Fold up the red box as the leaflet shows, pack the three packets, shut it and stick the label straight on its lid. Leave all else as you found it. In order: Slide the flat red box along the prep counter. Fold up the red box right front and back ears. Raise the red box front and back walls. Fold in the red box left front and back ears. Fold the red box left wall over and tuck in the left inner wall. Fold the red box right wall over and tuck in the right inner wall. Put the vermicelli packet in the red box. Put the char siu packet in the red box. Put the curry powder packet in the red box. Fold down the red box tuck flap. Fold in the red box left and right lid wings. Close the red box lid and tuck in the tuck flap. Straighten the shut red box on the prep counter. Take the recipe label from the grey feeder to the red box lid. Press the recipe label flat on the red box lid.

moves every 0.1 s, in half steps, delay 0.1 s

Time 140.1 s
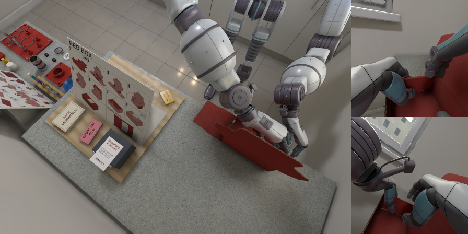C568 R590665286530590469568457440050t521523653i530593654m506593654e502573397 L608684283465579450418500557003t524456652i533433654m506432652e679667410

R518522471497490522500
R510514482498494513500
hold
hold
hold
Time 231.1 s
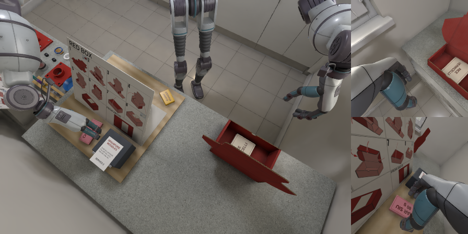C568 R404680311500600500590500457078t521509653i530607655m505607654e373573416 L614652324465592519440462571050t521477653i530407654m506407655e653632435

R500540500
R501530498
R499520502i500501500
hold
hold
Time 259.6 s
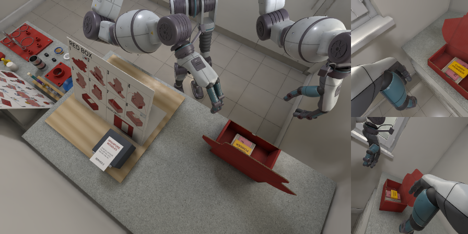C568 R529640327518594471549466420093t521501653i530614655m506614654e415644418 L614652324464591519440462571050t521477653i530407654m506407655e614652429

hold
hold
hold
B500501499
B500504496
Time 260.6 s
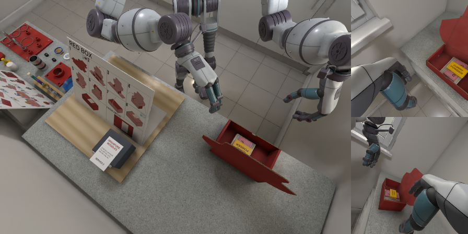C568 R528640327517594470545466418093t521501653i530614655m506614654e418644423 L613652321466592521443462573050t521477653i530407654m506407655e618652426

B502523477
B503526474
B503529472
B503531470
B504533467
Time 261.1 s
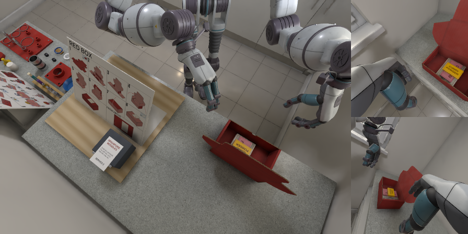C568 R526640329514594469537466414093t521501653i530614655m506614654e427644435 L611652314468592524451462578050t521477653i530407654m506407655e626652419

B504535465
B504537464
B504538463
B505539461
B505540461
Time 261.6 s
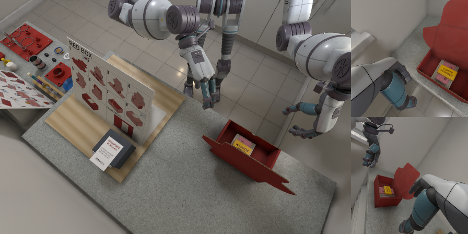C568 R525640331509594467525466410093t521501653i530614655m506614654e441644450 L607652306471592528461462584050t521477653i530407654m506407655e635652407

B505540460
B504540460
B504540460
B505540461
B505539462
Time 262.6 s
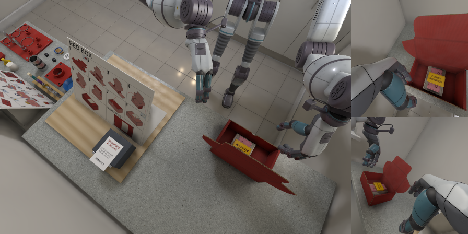C568 R523640337500594466500466406093t521501653i530614655m506614654e474644474 L595652290480592535486462591050t521477653i530407654m506407655e650652380

B503528472
B503526474
B502523477
B502520480
B501517484
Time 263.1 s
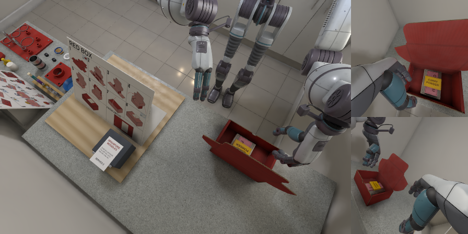C568 R523640339497594466491466406093t521501653i530614655m506614654e486644480 L590652286483592537494462592050t521477653i530407654m506407655e653652371

B501514487
B501510490
B501506493
B500503497
hold
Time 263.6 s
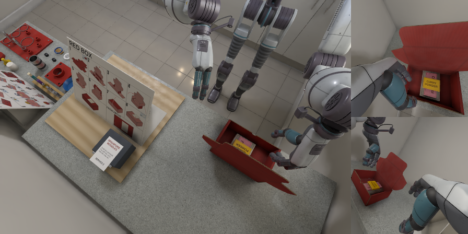C568 R523640340496594466488466407093t521501653i530614655m506614654e491644482 L588652284484591537497462592050t521477653i530407654m506407655e654652367

hold
hold
hold
R511486478501504498500t500502500m500499500 L500476493496506502500t500499500m500501500e520488482
R522474455503510500500t500505500i500497500m500496500 L500450486491514506500t500496500i500503500m500504500e536476466
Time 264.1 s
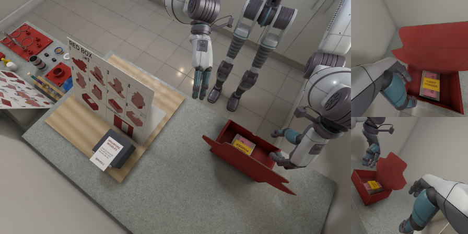C568 R523640339496594466487466407092t521502653i530614655m506614654e492644480 L588651285484592537499463593050t521477653i530407654m506407655e656652366

R535462429506514499500t500508500i500494500m500492500 L504432471488522511500i500504500e533468460
R544462416507516497500t500510500i500491500m500490500 L506438460486526512500i500504500m500503500
R544458409507518497500t500511500i500490500m500489500 L506444443486528512500t500497500i500501500
R543456411506520499500t500511500i500489500m500489500 L505454430486528512500t500490498i500505499m500503499
R543454411506520499500t500511500i500489500m500489500 L506466419485528514500t500500499i500499500m500501500
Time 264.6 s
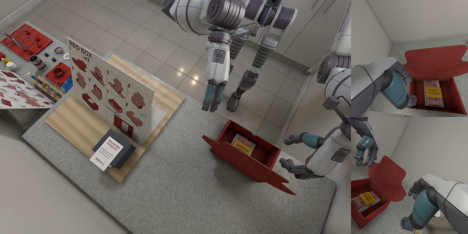C568 R533629318493596472473471408064t521516653i530602655m506600655e503644447 L589635272483594529523475594038t522470653i530411654m506412654e661643356

R545456412506518499500t500510500i500489500m500489500 L507472414484528513500t500502500i500500501
R545456412506518499500t500509500i500494500m500495500 L509474411484528513500i500499501
R545456412506518499500t500502500i500494500m500496500e548450387 L509476411484526513500m500499500
R545456412506518499500t500502500m500498500e522422393 L508482423486522512500
R543456411506518499500e504400400 L504486442489518509500
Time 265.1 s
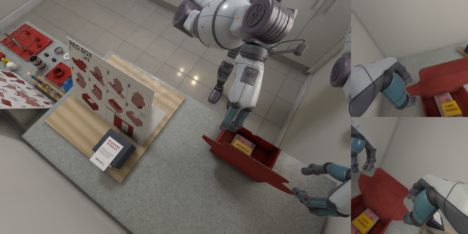C568 R545618295491597480457478412043t521526653i530589655m506589655e515632416 L591629250480595522548490587040t521472653i530411655m506412654e663632346

R541458411504518498500t501511498i500492498m500496499e523406404 L501490467493510507500
R541464414504518498500t500501500i500499500m500499500e552428412
R539482424504516498500t500499500i500501500e561452428
R534492438503512500500
R517500465m500501500
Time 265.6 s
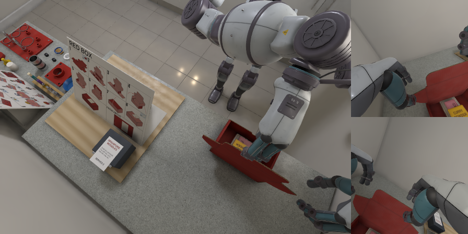C568 R555611274490598486444483419039t521528653i530588655m506588654e527614394 L591628245478595520552495585041t521472653i530411655m506412654e663630344

hold
R496502502498500499500
hold
hold
hold
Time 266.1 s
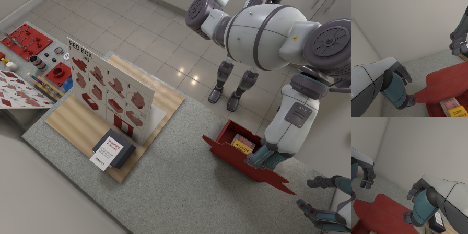C568 R555610273490598486443482419040t521528653i530588655m506588654e528613393 L591628246478596519552495586041t521472653i530411655m506412654e663630344

R501502498 L504504498
R501504498 L503504500
R501504498 L502504501
L500502500
hold
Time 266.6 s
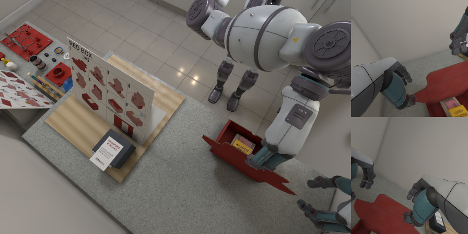C568 R556611272490598486443482419040t521528653i530588655m506588654e528613393 L592628245477595519552495586041t521472653i530412655m506412654e663630345

hold
R498520496
R499540492
R497550490500498500500
R497544490
R494544491
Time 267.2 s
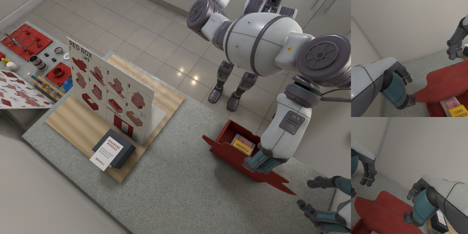C568 R555619271490598486444482419040t521528653i530588655m506588654e529617395 L592629245478595519552495586041t521472653i530412655m506412654e663630345

R495544494
R497528498
R500510500
hold
R500502500t500501500i500499500m500498500
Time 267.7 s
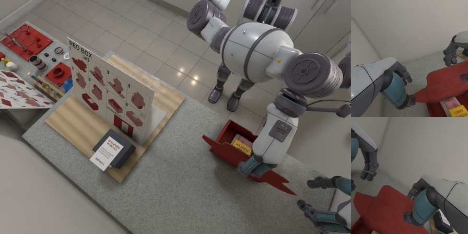C568 R555626270490598485444482419040t521528653i530588655m506588654e529620397 L592628245477595519552495586041t521472653i530412655m506412654e663630345

Rt500504500i500495500m500495500
hold
Rt500504500i500495500m500495500
Rt500503500i500495500m500495500
Rt500503500i500495500m500495500
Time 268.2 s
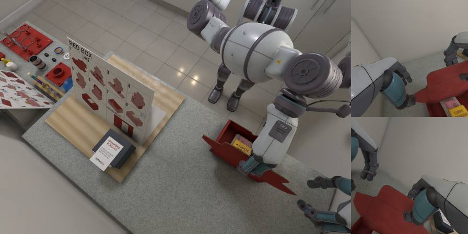C568 R555626270490598485444482419030t522532653i530582655m506582654e529620397 L592629245478595519552495586041t521472653i530412655m506412654e663630345

Rt500503500i500495500m500495500
Rt500503500i500495500m500495500
Rt500503500i500495500m500495500
Rt500504500i500495500m500495500
Ri500495500m500495500
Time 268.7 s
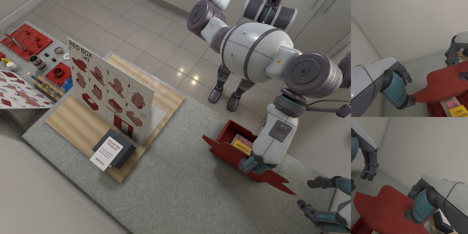C568 R555626270490598485444482419018t522536653i530574655m506574654e529620397 L592628245478595519552495586041t521472653i530412655m506412654e663630345

Rt500504500i500495500m500495500
Rt500504500i500494500m500495500
Rt500504500i500494500m500495500
Rt499504501m500495500
Rt499504501
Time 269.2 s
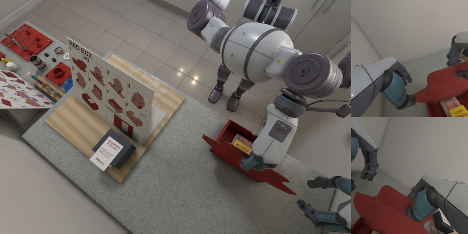C568 R555626270490598485444482419004t522542653i530566655m506567655e529620397 L592628245478595519552495586041t521472653i530412655m506412654e663630345

Rt500505500
Rt500504499i500496499m500498499
Rt501510496i499492497m500496498
Rt502516494i499488495m501494497
Rt502517494i499488495m501494497
Rt502518494i500488495m501493497
hold
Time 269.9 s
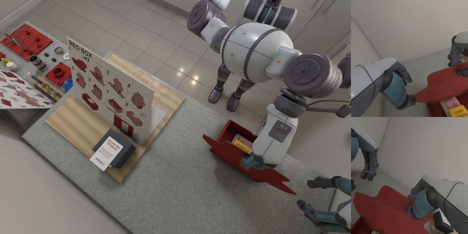C568 R555626270490598486444482419000t522545653i530563654m506564654e529620397 L592629245478595519552495586041t521472653i530412655m506412654e663630345

R500498500m500494497
R499496502
hold
hold
hold
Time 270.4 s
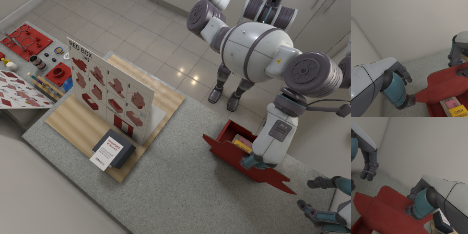C568 R554626270490598486444482419000t522545653i531563654m506564654e529620397 L592628245477595519552495586041t521472653i530412655m506412654e663630345

hold
R504500505487500508500e487512515
R508502513473500518500
R511506520468502521500
R513504519468500521500
R512508518469500523500
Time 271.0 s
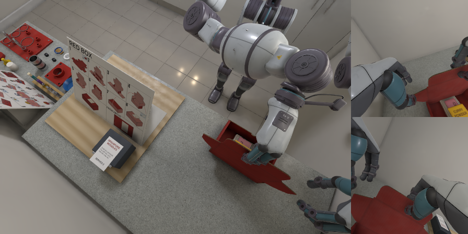C568 R556626272477591466448459425000t522545653i531563654m506564654e525627404 L592628245477595519552495586041t521472653i530412655m506412654e663630345

R513512516469500523500e482530536
R511516515467500523500e485528536
R511522515467500523500e487530535
R510526514469500523500
R506532512469500523500
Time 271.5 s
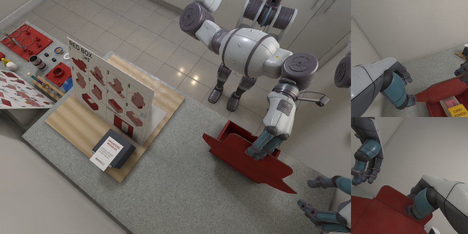C568 R559627276461572443459430441000t522546653i531564655m506565655e522634412 L592628246477595519552495586041t521472653i530412655m506412654e663630345

R506536509469500523500
R503542507468502524500
R502552504469502523500t502515495i498485495m500491496e502522521
R499560502468500521500i498486495m500493497e506518516
R496560495469500523500e510514510
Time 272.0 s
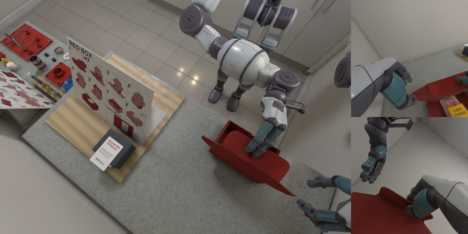C568 R560635278449543426475410465000t522546653i531564655m505565655e522640419 L592629246478595520552495586041t521472653i530412655m506412654e663630345

R493554493473500520500t502518494i499488495e516510502
R497522498485500511500e508504499
R500486503t501513496i499488496m501493497e496498499
R502468504t500503499i499495499m500497499
R502466504t500499500i499500500m500500499
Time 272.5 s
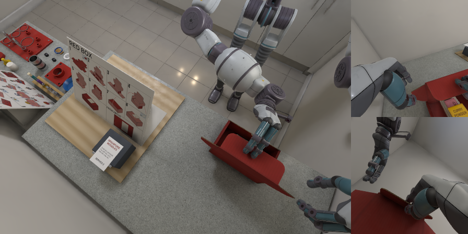C568 R560635278446527420484404477000t522547653i531566656m505567656e523641419 L592629245478595520552495586041t521472653i530412655m506412654e663630345

R500478503t500498500i500501500m500501500
R499492502500502500500t500498500
Rt500498500i500501500m500501500
Rt500496500i500503499m500503499
Rt500493500i499508498m500509499
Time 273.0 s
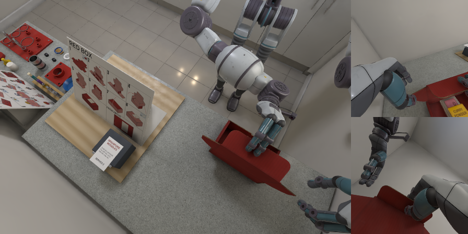C568 R561632279445528421484404477005t522544653i531568656m505569655e523640419 L592628245477595519552495586041t521472653i530412655m506412654e663630345

Rt500491500i499514498m500512499
Rt500489500i499518497m500511499
Rt500489500i500512500m501510500
R500502500t500489500i500508501m501509500
R500504500t500494500
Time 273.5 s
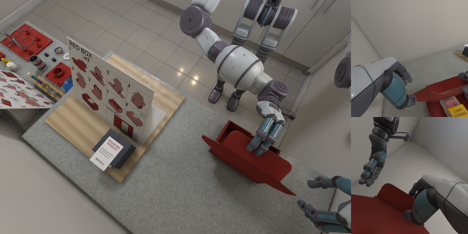C568 R560632279445528421484404477038t522528653i530588654m506586654e523640419 L592628245477595519552495586041t521472653i530412655m506412654e663630345

Rt500498500i500501500m500503500
Rt500501500
Rt500502500i500499500
hold
R506496512
R515484535
R512470552506500495500e477506526
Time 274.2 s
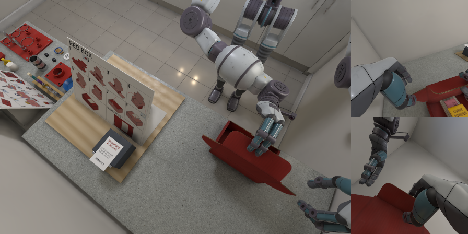C568 R561632280445528421484404477040t522528653i530588654m506588654e522641421 L592628245477595519552495586041t521472653i530412655m506412654e663630345

R497458557513498485500e467502530
R480454542519498477500e464496526
R465462522524498473500
R459468506525496471500
R456472501525496471500
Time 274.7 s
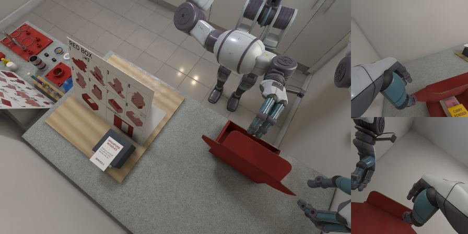C568 R558623291453548426469413463040t522528653i530588654m506588654e514640426 L592628246477595519552495586041t521472653i530412655m506412654e663630345

R456474501525498471500e474480499
R456478501525498471500e475476494
R456482501525496471500
R456490501526496470500
R455496498526496470500
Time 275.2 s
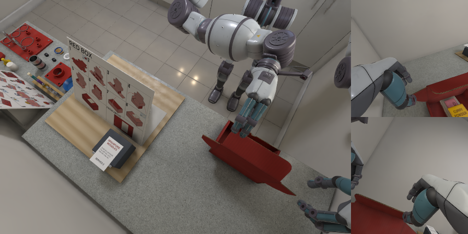C568 R547618291472574439450435443040t522528653i530588654m506588654e508635426 L592628245477595519552495586041t521472653i530412655m506412654e663630345

R455502498527496472500
R455508498527498472500e481478496
R455516498525498471500
R455520498525498471500
R455526498525496471500
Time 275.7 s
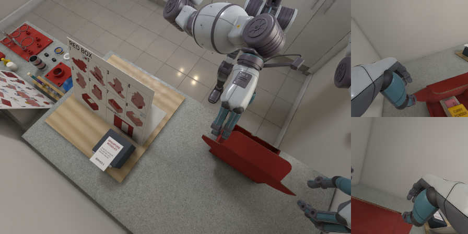C568 R536621292496591458438465430040t522528653i530588654m506588654e504630425 L592628245477595519552495586041t521472653i530412655m506412654e663630345

R455524498525496471500
R455526498525498471500
R461524497524498473500
R468522497521498478500
R477514498513498485500
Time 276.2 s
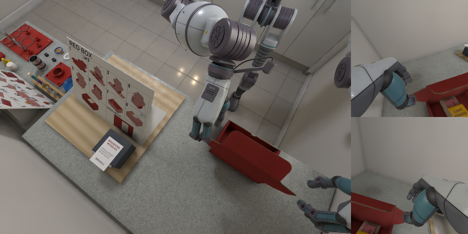C568 R526628292521596480435498424040t522528653i530588654m506588654e503627423 L592628245478595519552495586041t521472653i530412655m506412654e663630345

hold
hold
hold
hold
R506524499e500506507 L496512502
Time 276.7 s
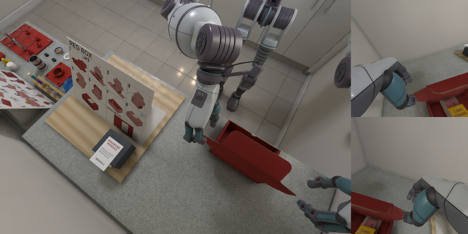C568 R525629292525595484436504424040t522528653i530588654m506588654e503627423 L592628245477595519552495586041t521472653i530412655m506412654e663630345

R511546498500502500500e505516511 L493526507
R515558496 L488540511498498499500
R515554493500502500500 L485544511497498500500
R513548492 L485544511
R513548492 L488550511
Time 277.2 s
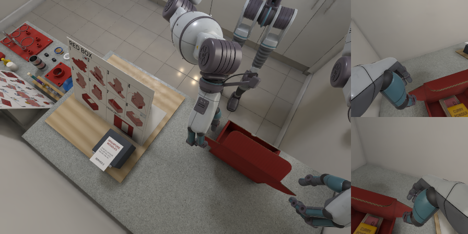C568 R527641291525595484435504424040t522528653i530588654m506588654e505632425 L589637247477596518551496586041t521472653i530412655m506412654e663636349

R510534497 L489544509
L493534507
R500498500 L496516502
hold
hold
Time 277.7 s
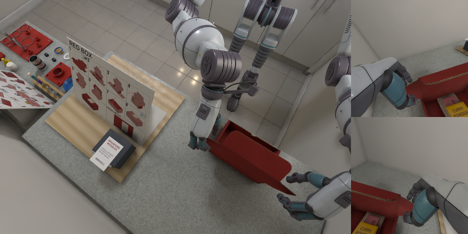C568 R529646290525595483435504424040t522528653i530588654m506588654e507633425 L587645249477596518551496586041t521472653i530412655m506412654e663639352

Rt500501500i500499500m500498500 Lt500499500i500503500m500501500
Rt500504500i500496500m500495500 Lt500495500i500506500m500505500
Li500506500
Rt500504500i500496500m500495500 Lt500496500i500506500m500505500
Rt500503500i500496500m500495500 Lt500497500i500506500m500505500
